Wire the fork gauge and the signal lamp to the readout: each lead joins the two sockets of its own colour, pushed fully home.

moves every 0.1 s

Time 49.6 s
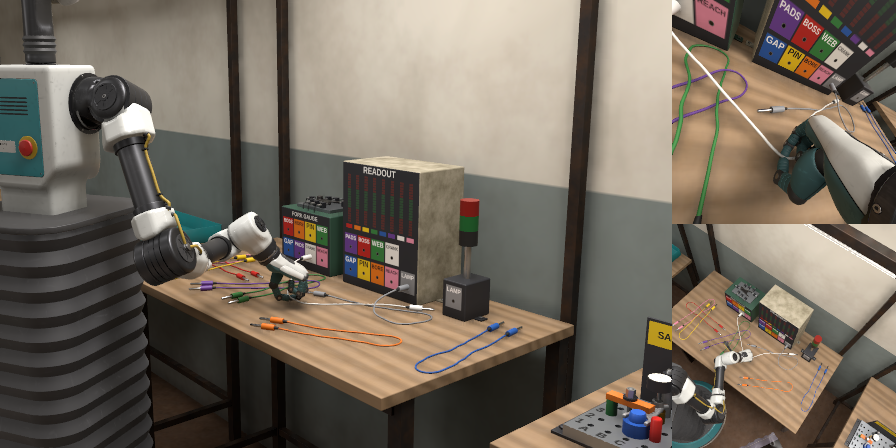C512 R472646699498600507597500526000t518537605i520549607m506545562r490543556l478542551e415595616

R495499496
R495499496
R494499495
R494499494
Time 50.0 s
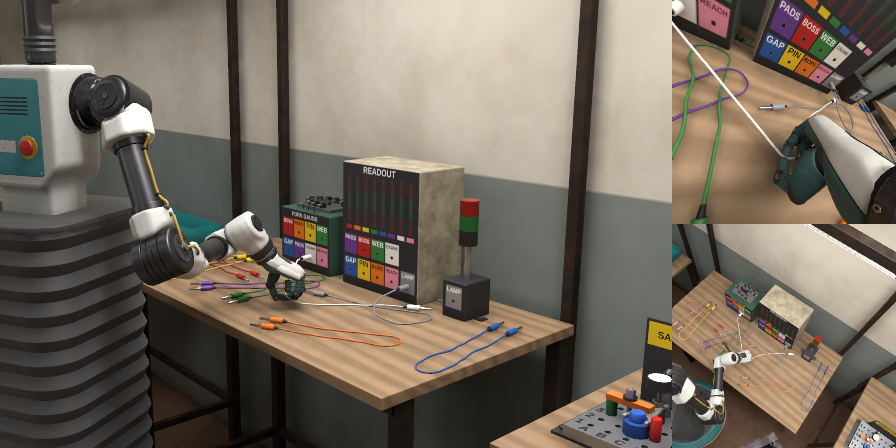C512 R471646698498600507597500526000t518537605i520549607m506545562r490543556l478542551e414594614

R500499500
R502500500
hold
hold
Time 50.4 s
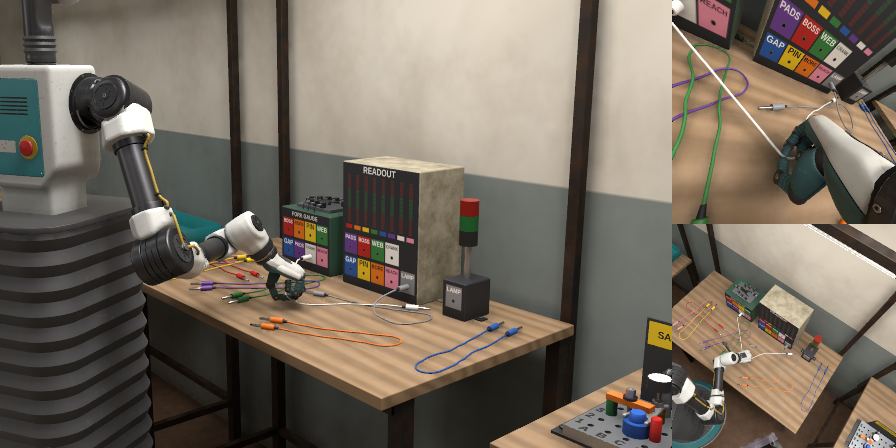C512 R471646698498600507597500526000t518537605i520549607m506545562r490543556l478542551e414594615

hold
hold
R504502501
R508504504
R507502504
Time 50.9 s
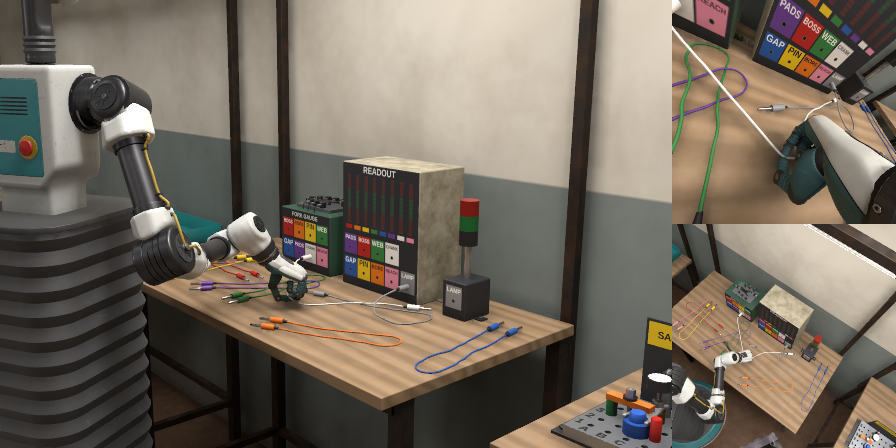C512 R473647699498600507597500526000t518537605i520549607m506545562r490543556l478542551e415595616

hold
hold
hold
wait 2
R500500502
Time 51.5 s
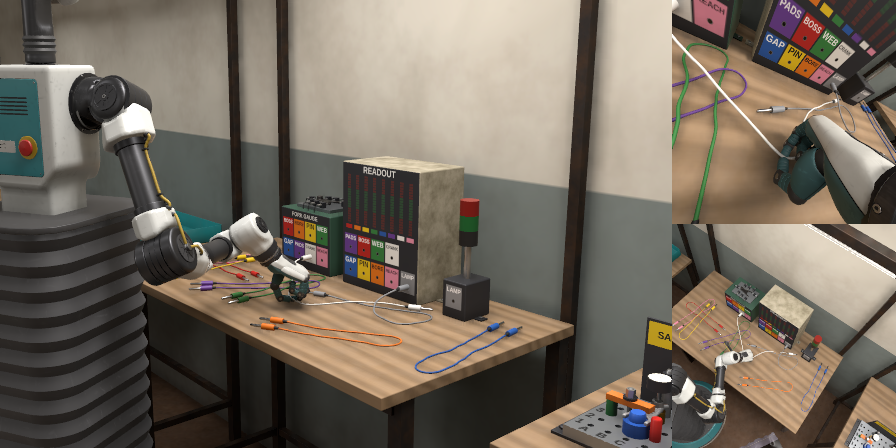C512 R473647699498600507597500526000t518537605i520549607m506545562r490543556l478542551e416595617

hold
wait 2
R499498501
R499497501t500507496i501496496m500500502r500499502l500500501
Rt499498500i499508500m500499507r500499504l501498505
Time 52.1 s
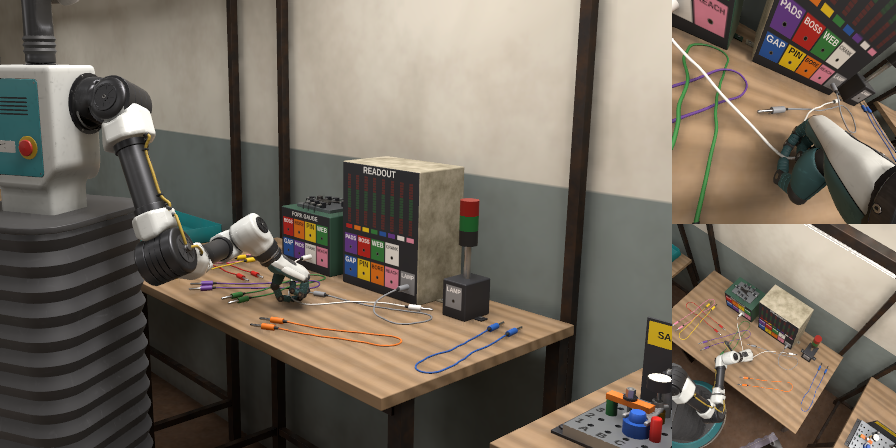C512 R473647700498600507597500526000t518537605i520550606m506545563r490543556l478542551e416595617

Rt499491501i498516501m500500508r500497507
Rt499489502i497517502m500498508r500498507l501498506
Rm500499504r500499505l500499504
R499498501t500497500i499503500m500500503r500500502l500500502
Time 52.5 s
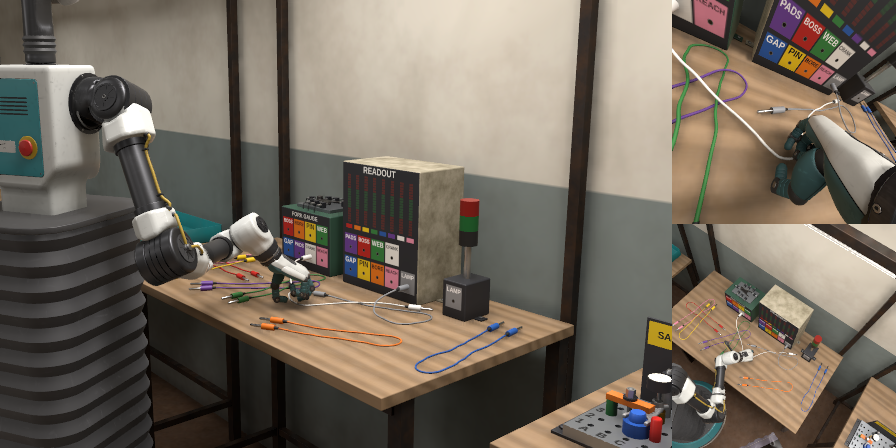C512 R473647700498600507597500526012t517528606i517566608m506543572r490540564l479539558e416595617

R499497501r500500502l500500501
R499496501r500500501
R499493500
R499485495
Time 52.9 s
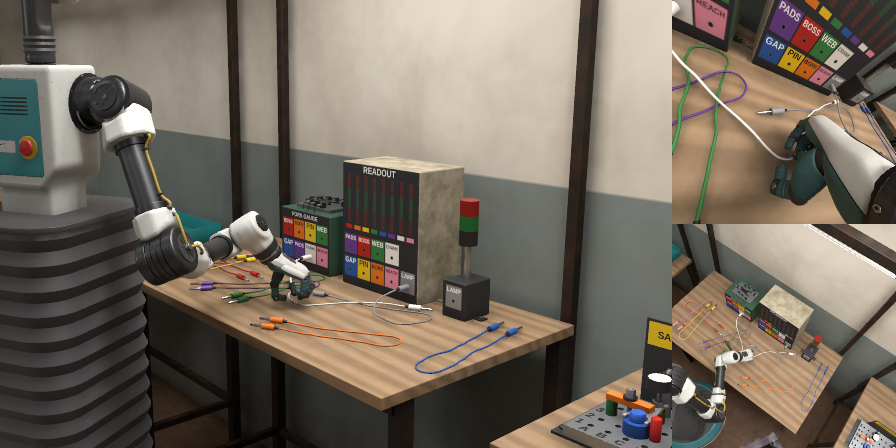C512 R473645700498600507597500526014t517526606i517567608m506544574r490540566l479539559e416595616

R498478489
R498477486
R497479486
R497487492
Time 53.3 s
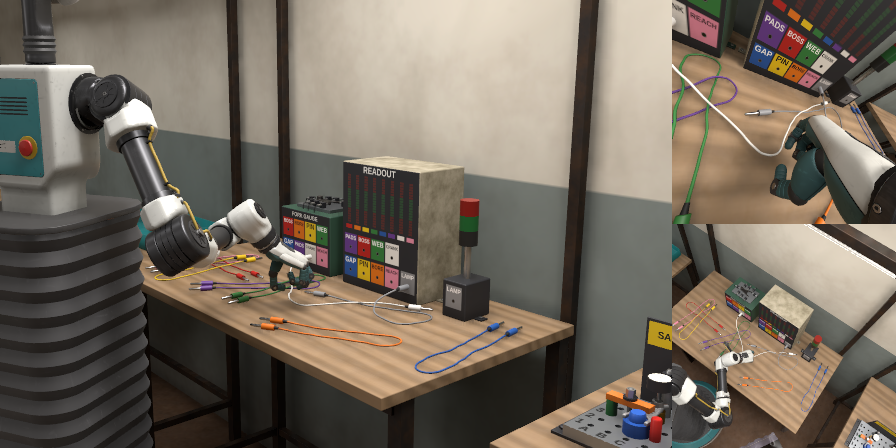C512 R473637694498600507597500526014t517526606i517567608m506544574r490540566l479539559e424586607

hold
hold
R500499502
hold
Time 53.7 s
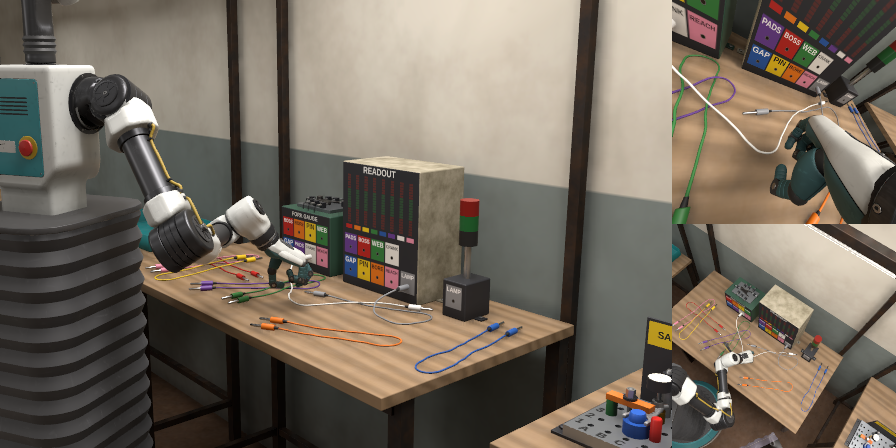C512 R472636694498600507597500526014t517526606i517567608m506544574r490540566l479539559e426584606

R501499501500501500500
R507498502501508500500t500504499i500497499r500500499
R515496505502516500500t500501500i500499500r500500501
R525494507504524500500t500505499i501496499m500500499r500500499l500500499
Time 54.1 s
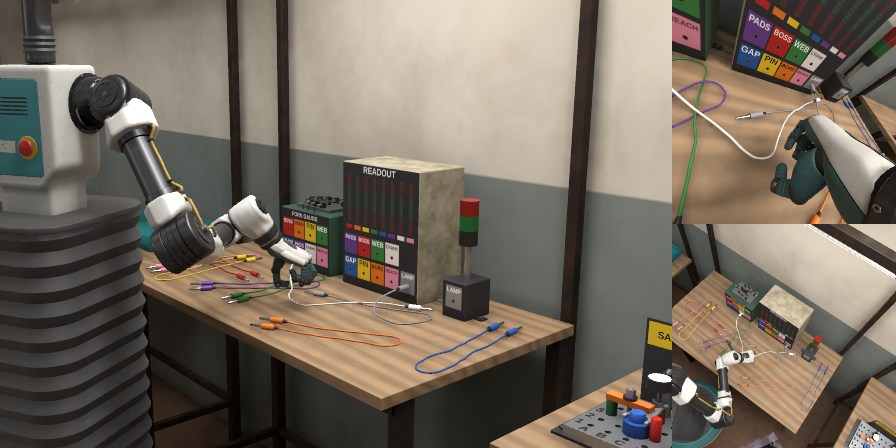C512 R476635694499600509599500515011t517529606i517566607m506544574r490540566l479539559e426586609

R532493508505531500500t500499501i500500501m500500501r500500501l501500500
R535493509506535499500m500500501
R535493510506535498500l500500501
R535492509506535497500
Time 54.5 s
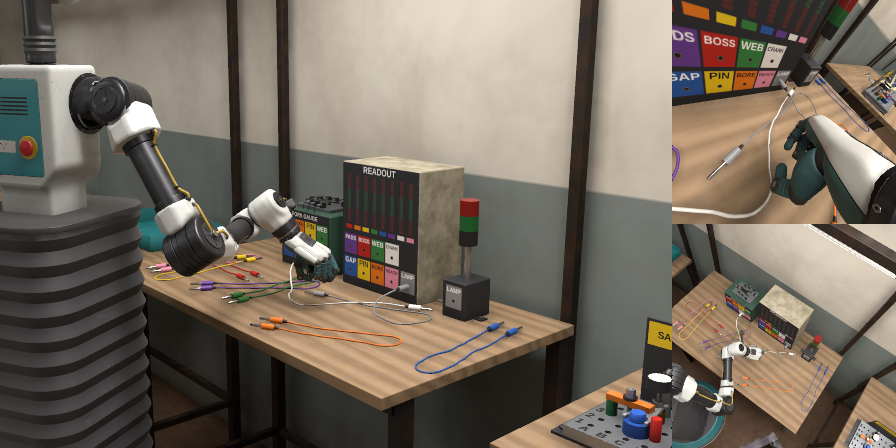C512 R491633698506598517595500468012t517528607i518566608m506544574r490540566l479539559e429592625

R534492509505534497500
R530493508504530497500
R525494507503526497500
R518495504502519497500
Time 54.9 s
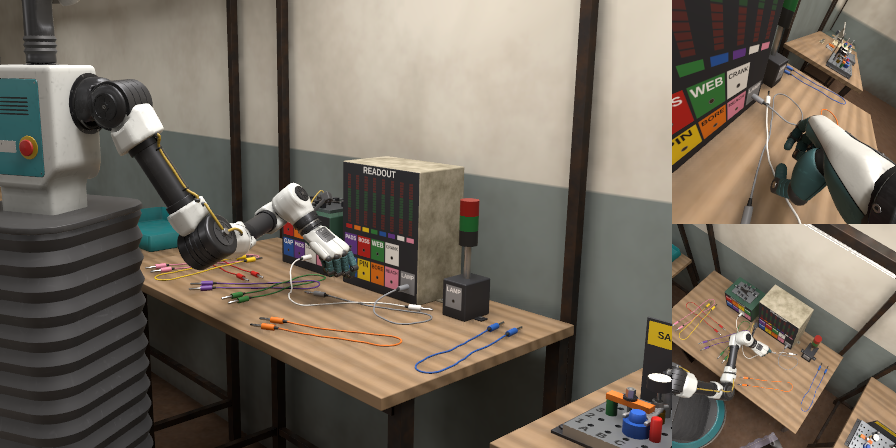C512 R503631701516597518574501433012t517528607i518566608m506544574r490540567l478539560e432593644

R511496503501512498500
R505497501500506498500
hold
hold
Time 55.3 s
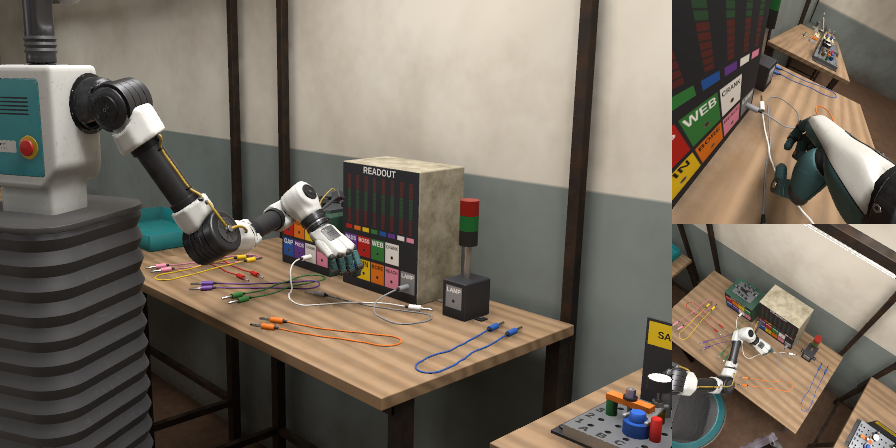C512 R508630702521596517563500422012t517528607i518566608m506544574r490540567l478539560e433593649

hold
hold
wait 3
B502503498
B507512490
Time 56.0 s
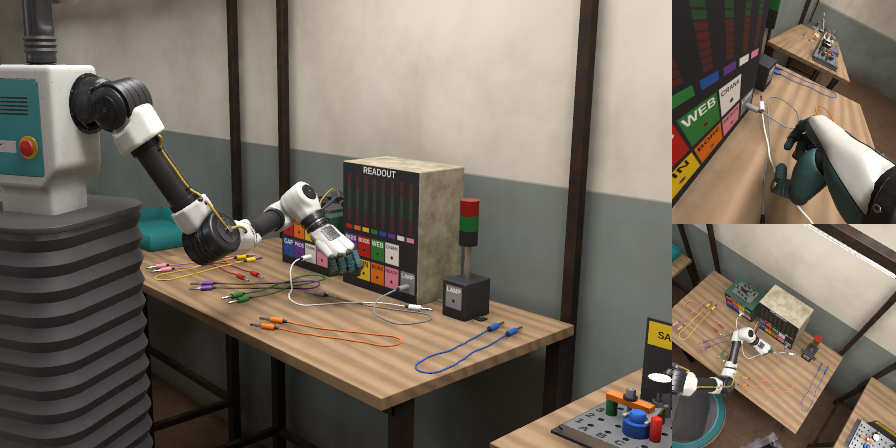C512 R508630701521596517563500422012t517528607i518566608m506544574r490540567l478539560e432593649

B514525478
B520538467
B525547461
R497497504 B529552457
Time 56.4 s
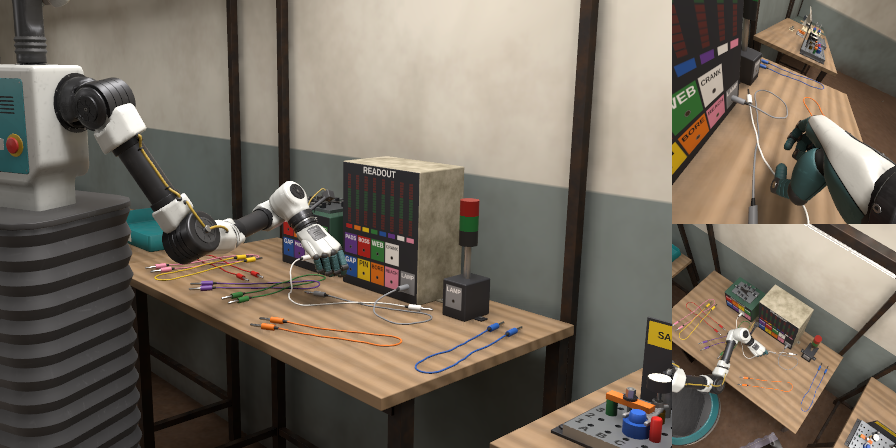C512 R500630700523596515556500417012t517528607i518566608m506544574r490540567l478539560e420594655

B530553455
B527548458
B523541464
B517531473
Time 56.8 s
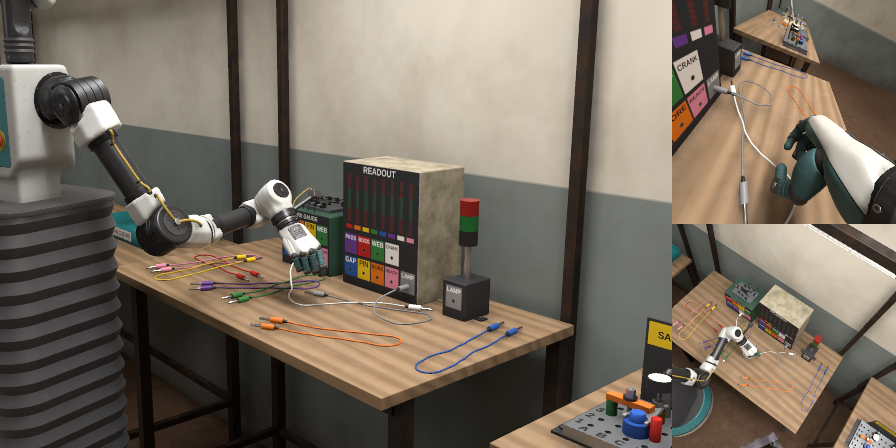C512 R488630701525596511544499410012t517528607i518566608m506544574r490540567l478539560e405593664

B510518484
hold
hold
hold
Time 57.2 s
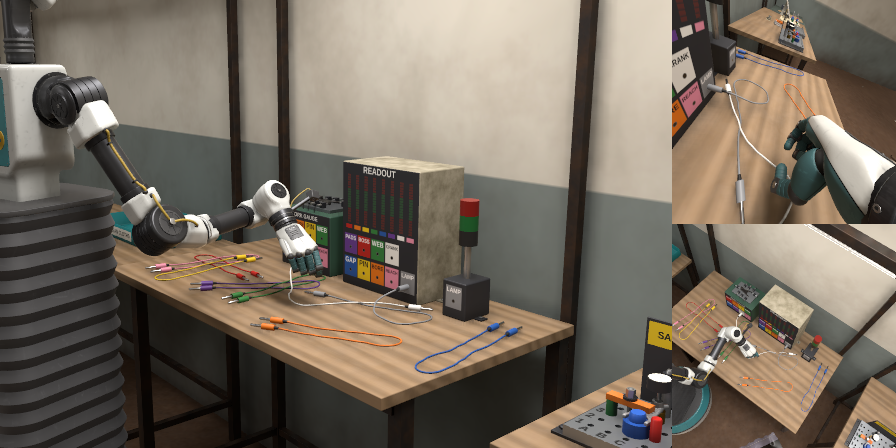C512 R487630699525596511543500410012t517528607i518566608m506544574r490540567l478539560e402593666

hold
R497497504500500500500
hold
hold
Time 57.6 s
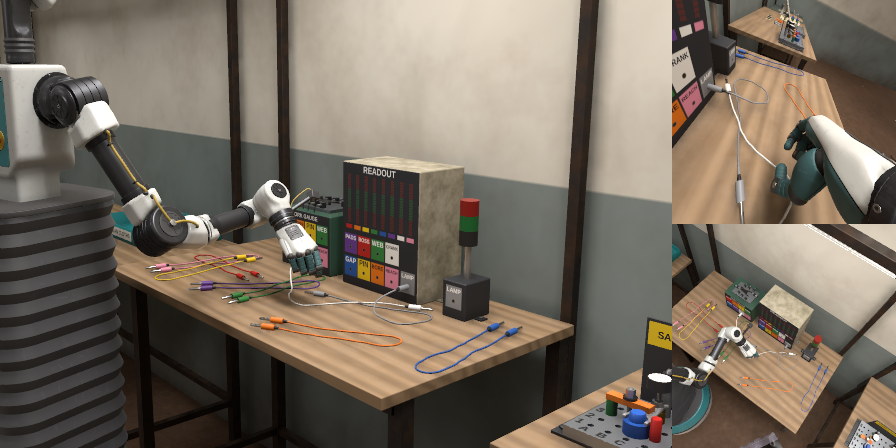C512 R487630700525596511543500410012t517528607i518566608m506544574r490540567l478539560e402593667

hold
hold
hold
R503508499
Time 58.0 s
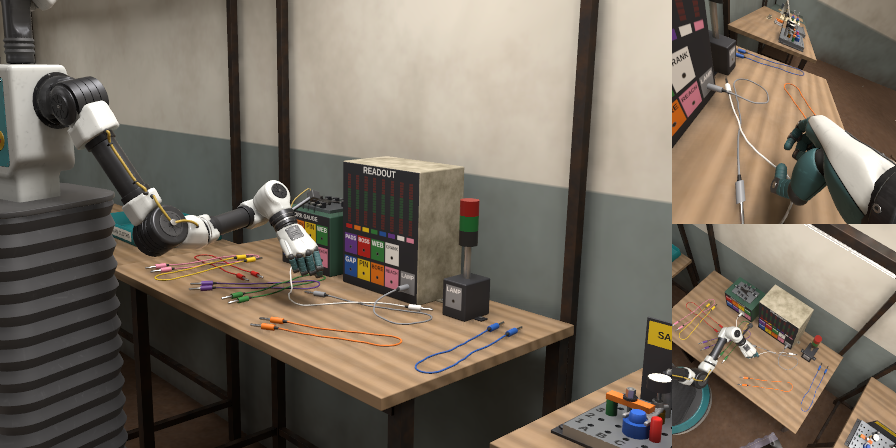C512 R487630700525596511543500410012t517528607i518566608m506544574r490540567l478539560e402593667

R508517499
R511523499
R512524499
R510525498
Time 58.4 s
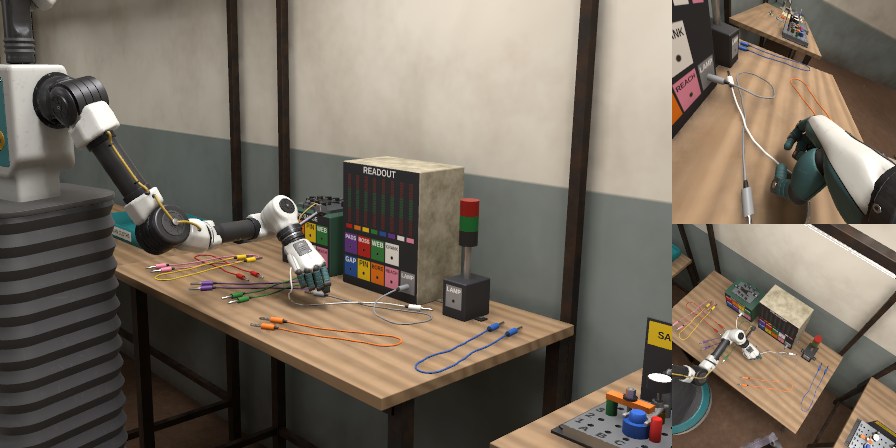C512 R492641699524596511543500410012t517528607i518566608m506544574r490540567l478539560e402593670

R508524498
R504520499500500499500
R501514500
R499507500
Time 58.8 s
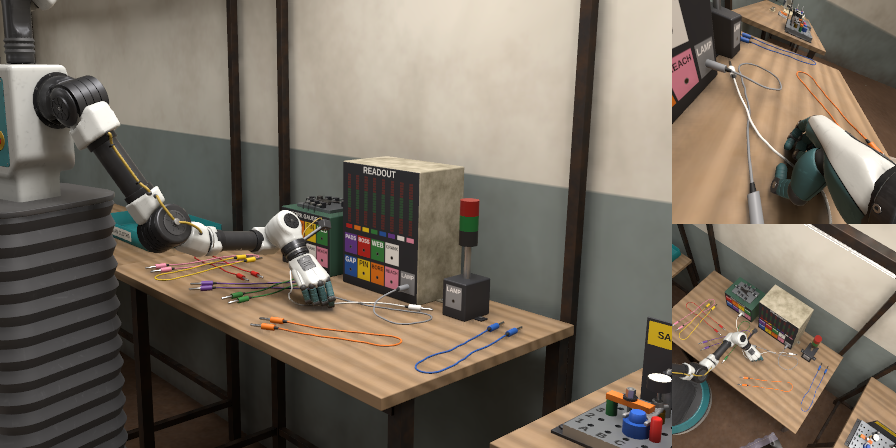C512 R494648699525596511543500410012t517528606i518566608m506544574r490540567l478539560e402593674

hold
hold
Rt500505500i500495500
hold
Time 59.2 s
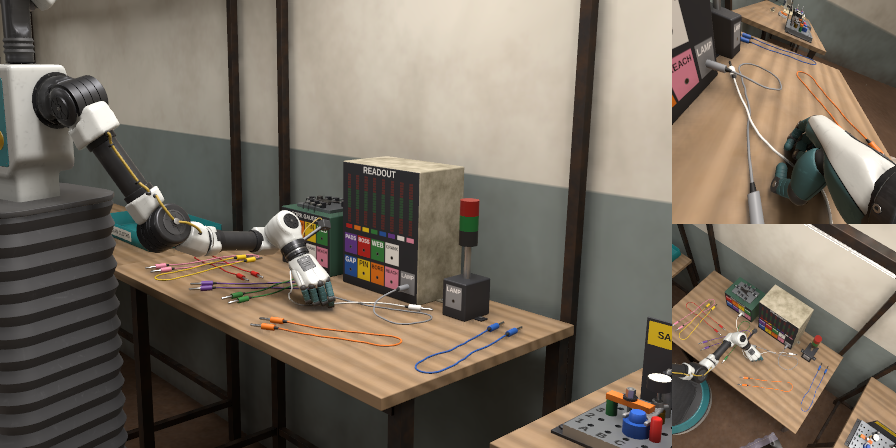C512 R494648699525596512543500410009t518530606i518563608m506544574r490540567l478539560e402593674

Ri501495500
Ri501495500
Ri501495500
Rt499502500i500495500
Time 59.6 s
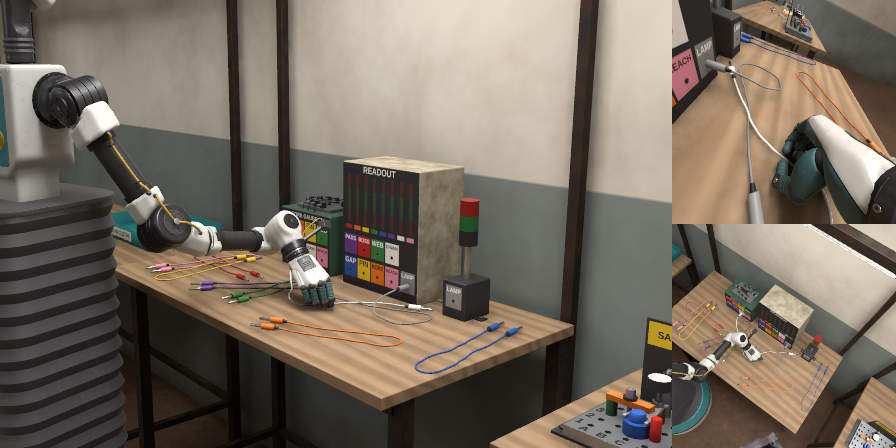C512 R494649699525596512543500410003t518533606i519557608m506544574r490540567l478539560e402593674

Rt499503500i500495500
Rt499504501i500496501
Rt500504501i501496500
Ri501496500
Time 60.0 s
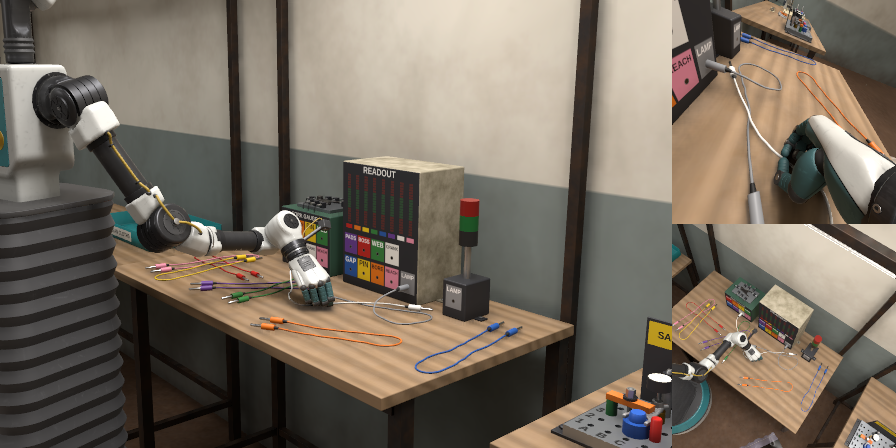C512 R494648699525596512543500410000t518537606i519552608m506544574r490540567l478539560e402593674

Rt500503500i501495499
hold
Rt500504500
Rt500504498i500496497m500500499r500500499l500500499
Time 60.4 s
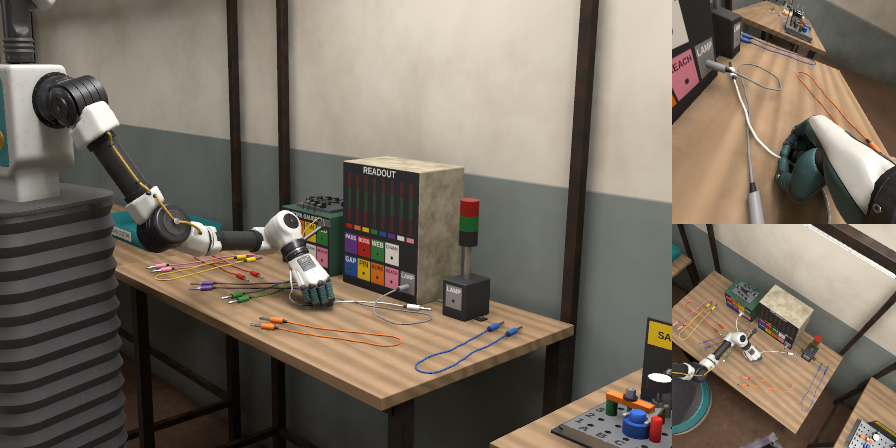C512 R494648699525596512543500410000t518538606i520551608m506544574r490540567l478539560e402593674

Rt501509495i501491494m500500497r500500497l501500497
Rt502513493i503488491
Rm500500497r500500497l501501497
Rm500500497r500500497l501501497
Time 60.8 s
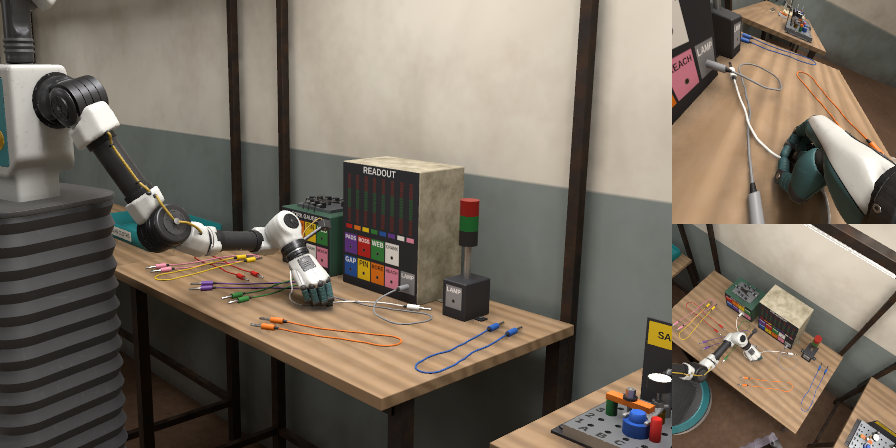C512 R494648699525596512543500410000t517538606i519551608m506544571r490540563l479540556e402593675

Rt502512493m500500497r500500497
Rm500500497r500500497l500500498
Rm500500497r500500497l500500498
Rm500500497l500500498
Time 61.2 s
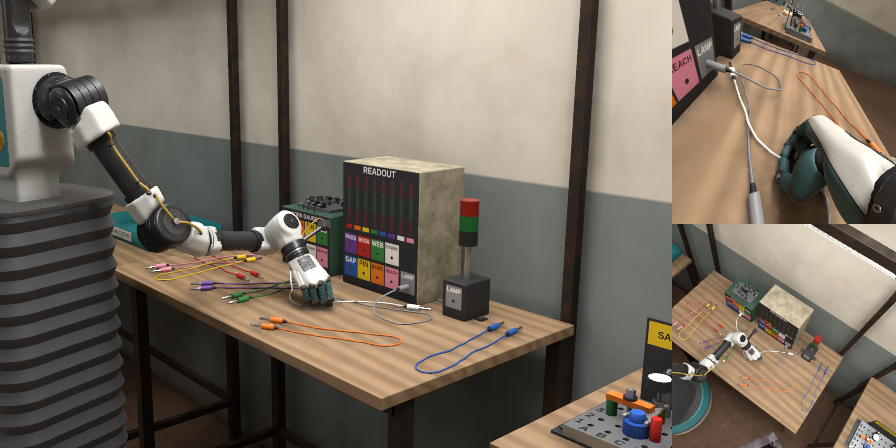C512 R494648699525596511543500410000t517538606i519551608m507544567r491540559l479540553e402593675

Rm500500497r500501498l500501498
Ri503488492m500500497
Rr499501498l500501499
Rm500501498l500501499
Rr500501499
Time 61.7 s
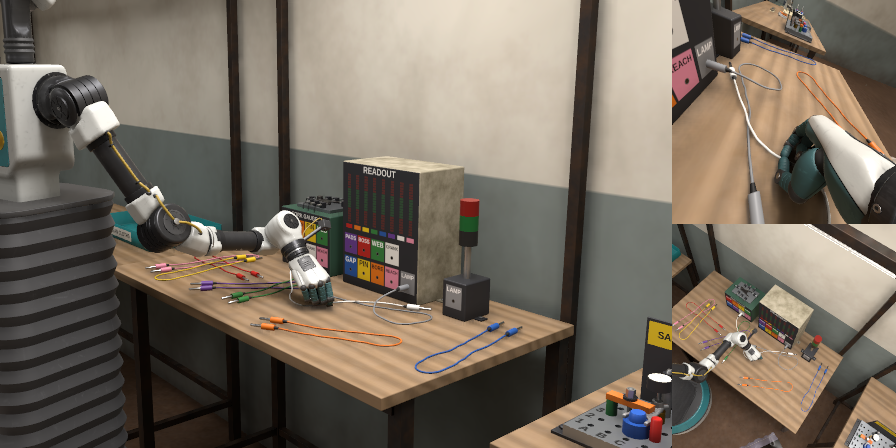C512 R494648699525596511543500410000t517538606i519551608m507545563r490541557l478541551e402593675

R497500499r500502499
R491496497
R483492495501501501500
R476491492t501511494i502489492
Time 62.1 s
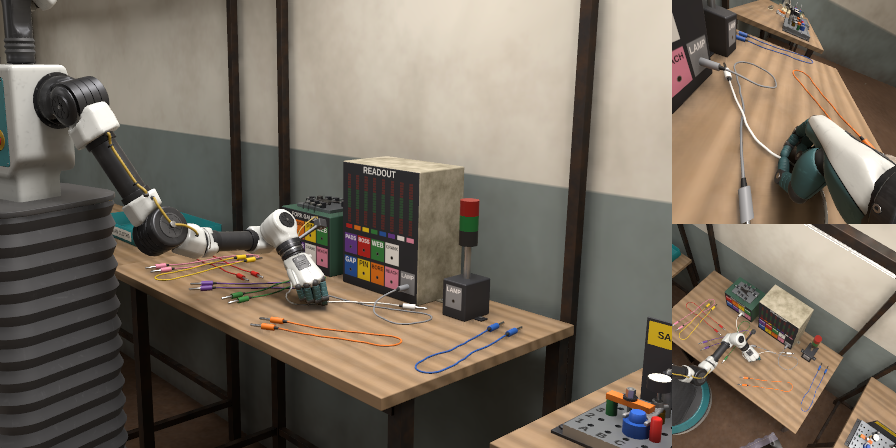C512 R490647697525596512542501409000t517538606i519550608m507545563r490543556l478542551e400594671

R471493490t501507496i502493495
R469496490t501508496i502491494
R469497490t501507496i502493495
R470498490t501509496i502491494
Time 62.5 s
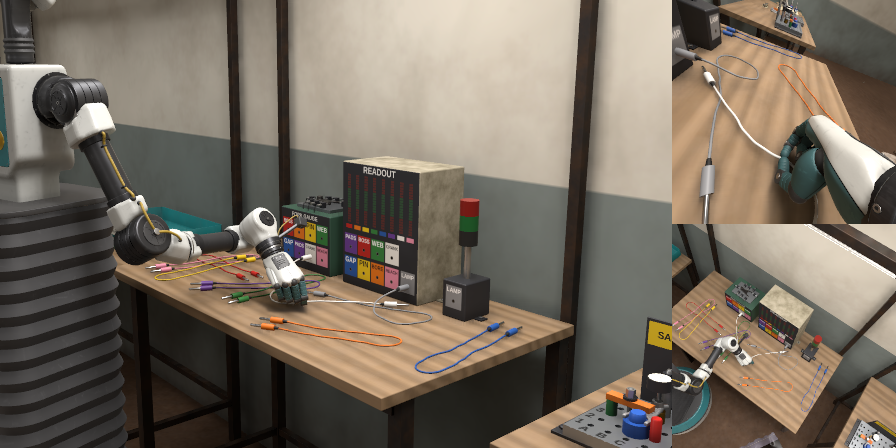C512 R479646693525596512542501409000t517538606i519551608m507545563r490543556l478542551e393596660

R471497490t501506497i502494496
R471497491
R471497491
R470498491
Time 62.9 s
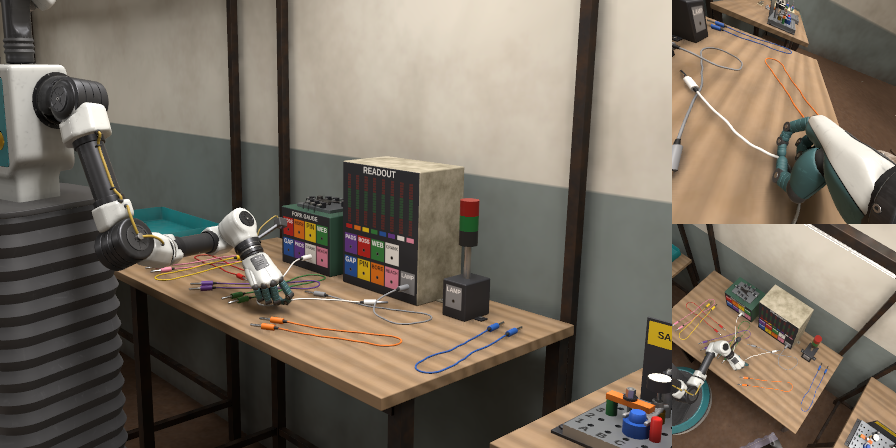C512 R465645689525596512542501409000t520537606i524550608m507545563r490543556l478542551e386597651

R470498490i496495496
R471497491
R474498492
R482502495
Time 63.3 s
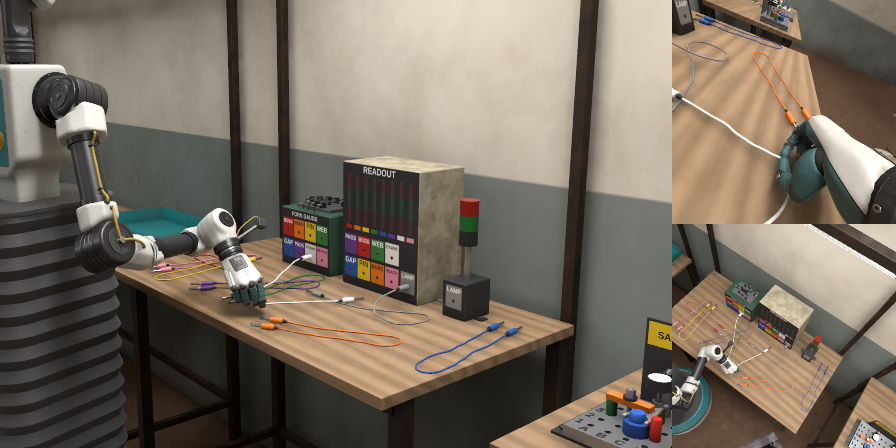C512 R455645685525596512542501409000t517538606i519551608m507545563r490543556l478542551e378596643

R489506497
hold
hold
R500499501
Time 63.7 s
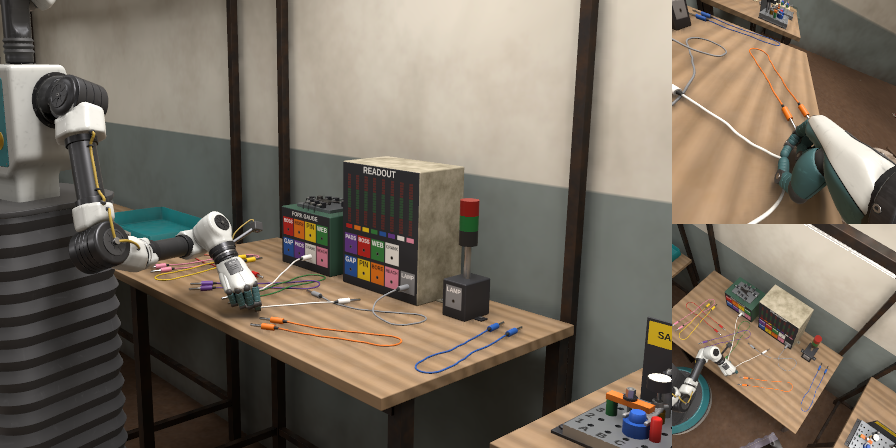C512 R452647684525596512542501409000t517538606i519551608m507545563r490543556l478542551e375597642

hold
R499499501
hold
R499498501t500501499i500501498m500499503r500499502l500499501
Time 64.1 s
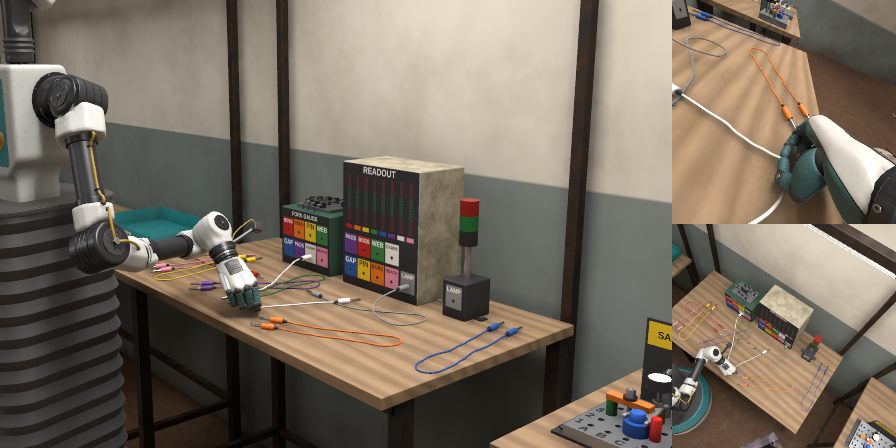C512 R452647684525596512542501409000t517538606i519551608m507545563r490543556l478542551e375597642

Rt500494501i499511499m500499504r500499504l500499503
R500498501t500489502i498516500m500500507r500499506l500499505
R500498501t500489502m500499505r500499504l500499504
Rt500494500m499500506
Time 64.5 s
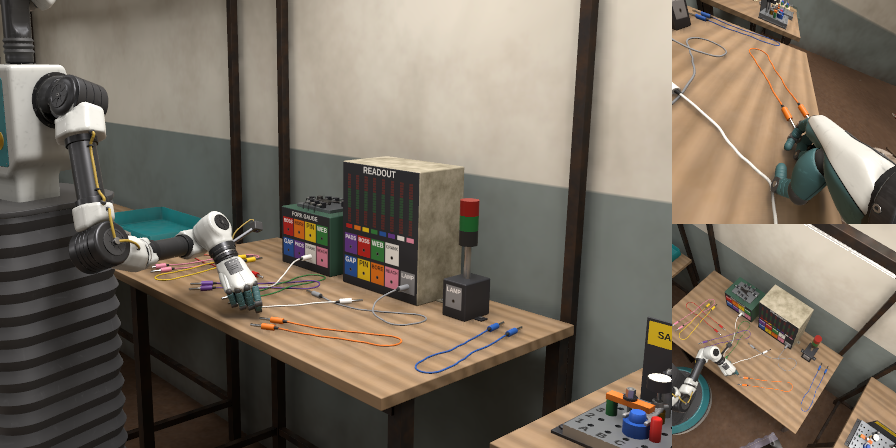C512 R452646684525596512542501409013t517527608i517566608m507544570r490541562l478540556e375597642

Rt500498499m499500505r500500502l500500502
R500497501t500500499r500500502
Rr500500502l501500502
R499496501r500500502
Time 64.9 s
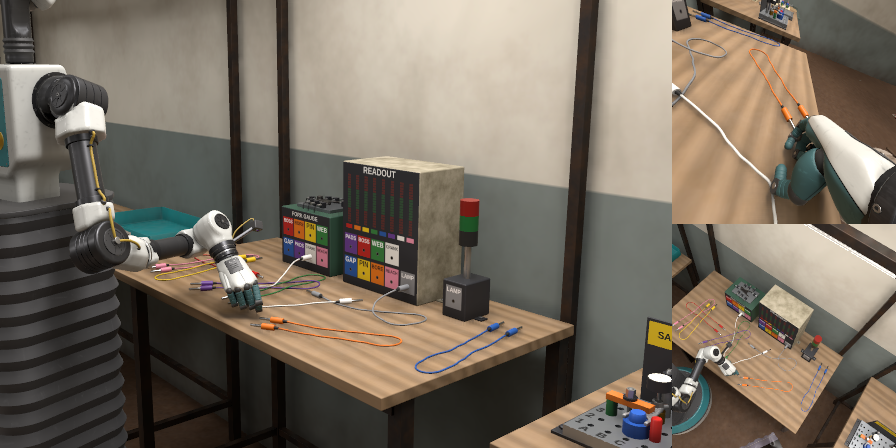C512 R452646684524596512542501409014t517527607i517567608m506544574r490541564l478540558e376596642

R497492501
R492483501l500499501
R487477501r500499501
R485477501
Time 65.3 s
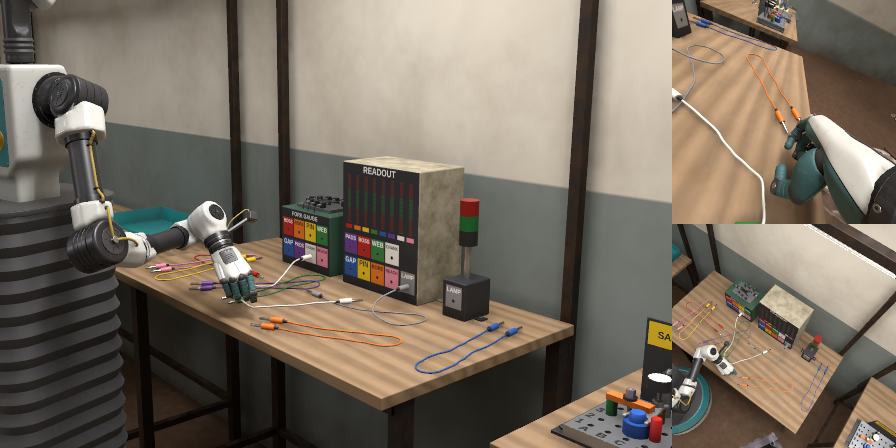C512 R449639684525596512542501409014t517527607i517567608m506544574r490540566l478539559e375596640

R487481501
R492489501
hold
hold
R500499501
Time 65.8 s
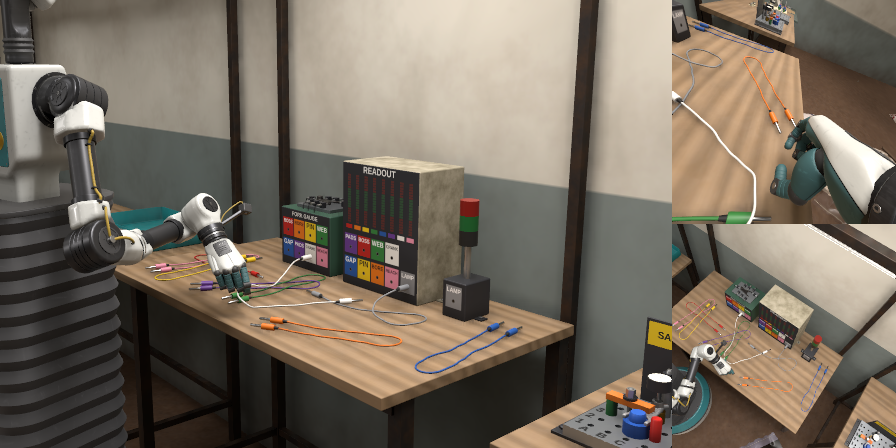C512 R446635684525596512542501409014t517527607i517567608m506544574r490540566l478539559e374595638

hold
R503498503t500501500i500499500
R514497507500502498500
R528496513501504496500
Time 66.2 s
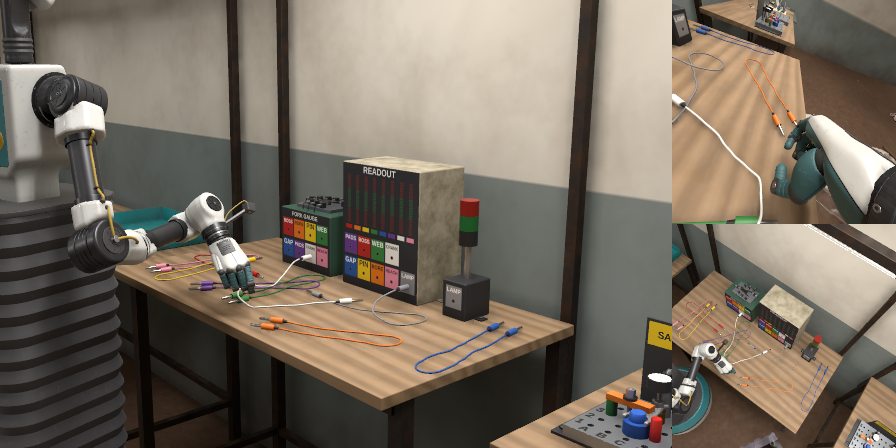C512 R450635685527596512540500408013t517527607i517567608m506544574r490540566l478539559e376595640

R542495518502505495500
R552494522502507495500
R557493524502508494500
R557493525501508493500
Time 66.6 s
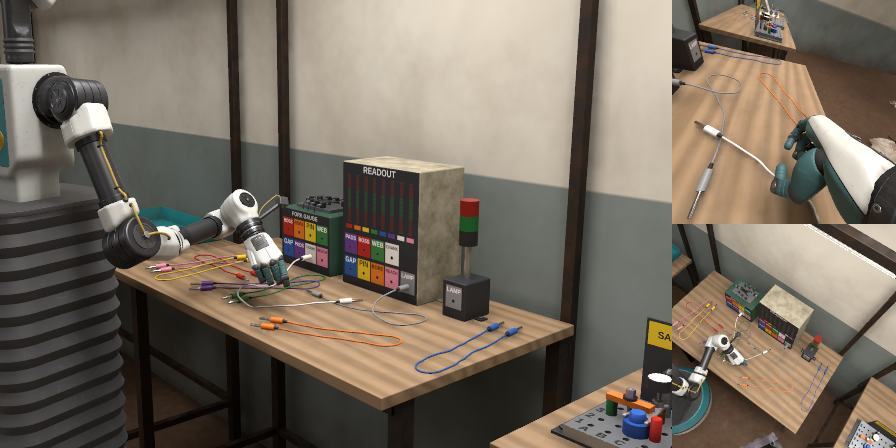C512 R473633694535593512531500405013t517528607i517567608m506544574r490540566l478539559e389597654

R556495524501507493500
R552499521501506494500
R546504515501505495500
R535510510501504496500
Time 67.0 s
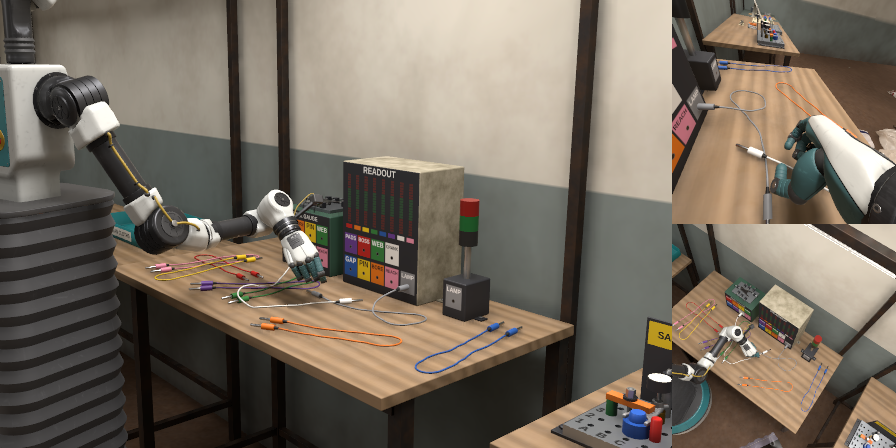C512 R494634701543590509522500403013t517528607i517567608m506544574r490540566l478539559e401594674

R522512504
R510511501
R503506499
R500501500500500499500
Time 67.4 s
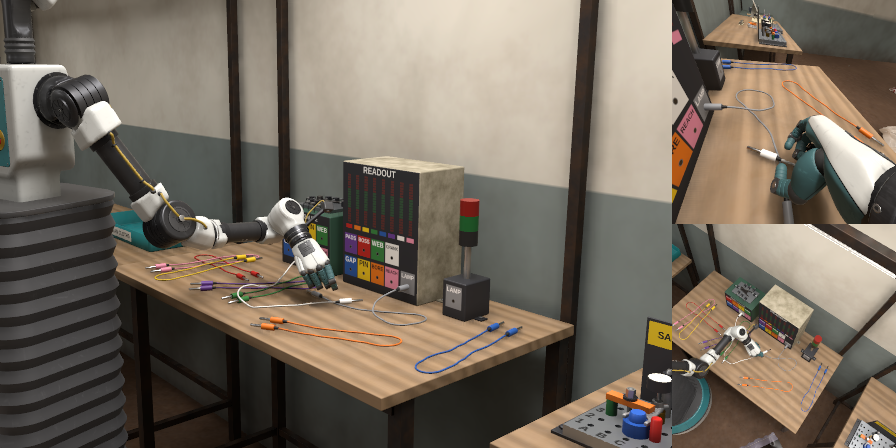C512 R499638702544589509521500402013t517528607i517567608m506544574r490540566l478539559e404592680

hold
hold
hold
R506506498
R512513497
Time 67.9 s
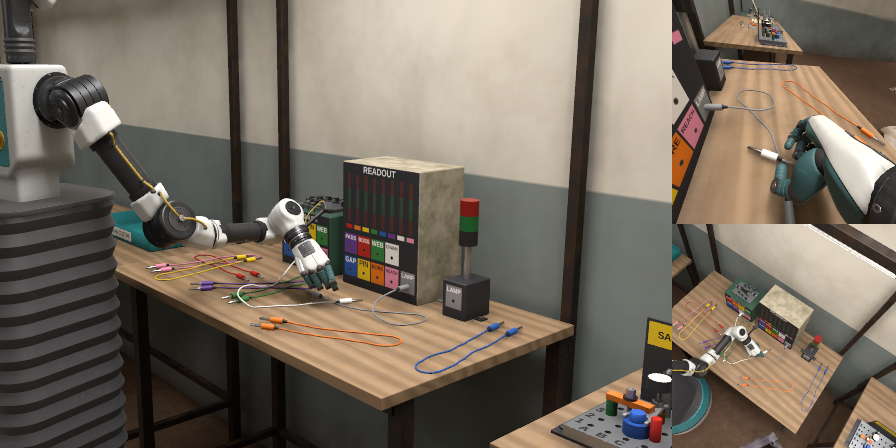C512 R500639702544589509521500402013t517528607i517567608m506544574r490540566l478539559e404592681

R515517497
R513518498
R508515498
R502510499
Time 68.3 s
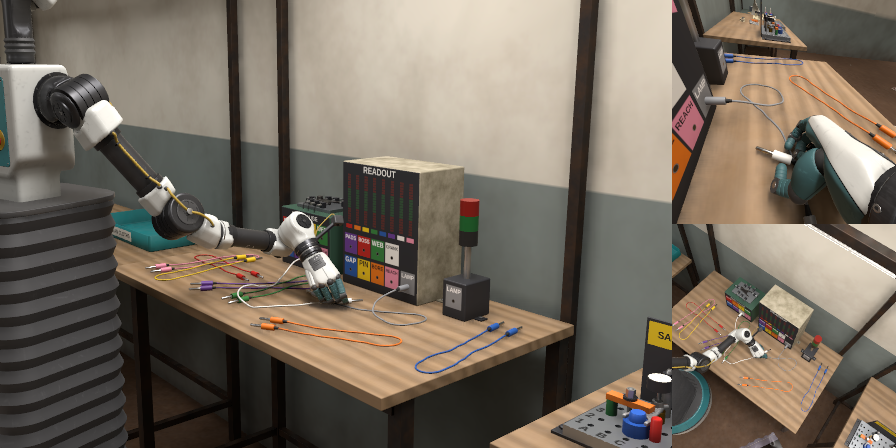C512 R506647701544589509521500402013t517528607i517567608m506544574r490540566l478539559e408589687

R499504500
hold
hold
R498502501501500500500
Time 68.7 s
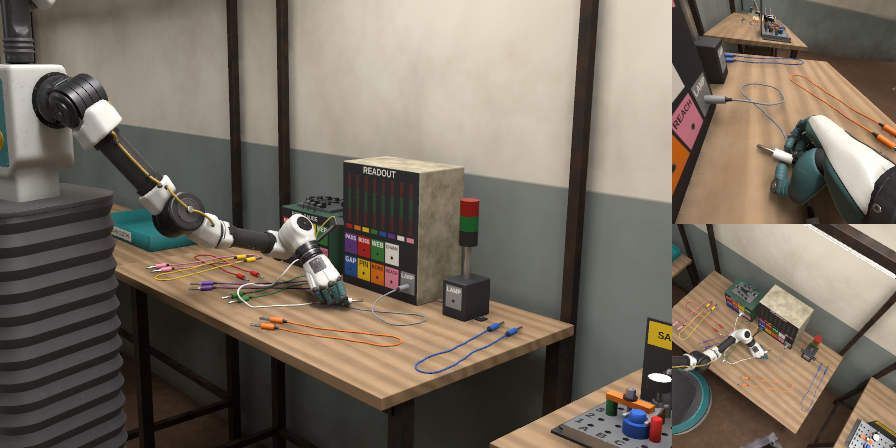C512 R506648701545589509521499402012t517528607i518566607m506544574r490540566l478539559e408588688

Rt500504500i500496501
R497502500
Rt500504500i500500501
hold
